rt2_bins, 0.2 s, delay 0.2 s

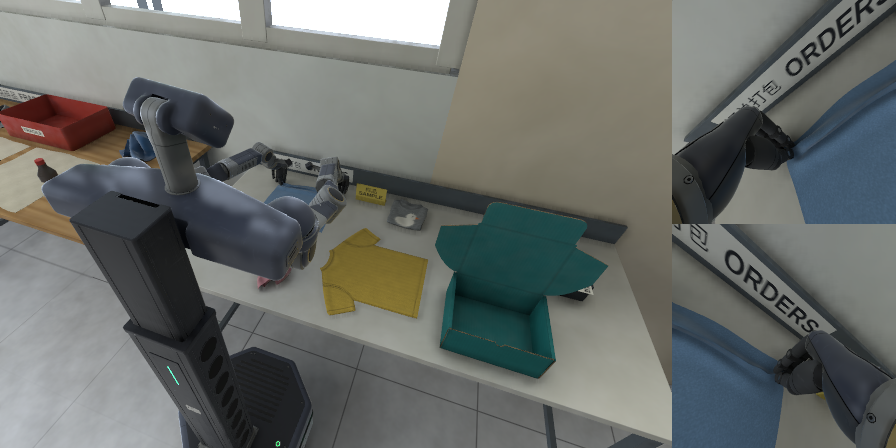R 764 -92 15, 1 0 -100, 100 0 1, 0, tips 15 40 125, 22 49 125, 4 50 125, -12 47 122, -28 49 110. L 752 162 16, 0 0 -100, -100 0 0, 0, tips 15 -39 125, 23 -50 126, 4 -46 125, -13 -47 122, -28 -49 109. Base. Camera -417 -473 923, 72 22 -66, 33 -94 4

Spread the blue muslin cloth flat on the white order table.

0 126 128 136 128 125 128 254 128 128 128 128 128 128 128 128 128 128 128 128 128 128 128 126 128 135 128 125 128 255 128 128 128 128 128 128 128 128 128 128 128 128 128 128 128 128 128 128
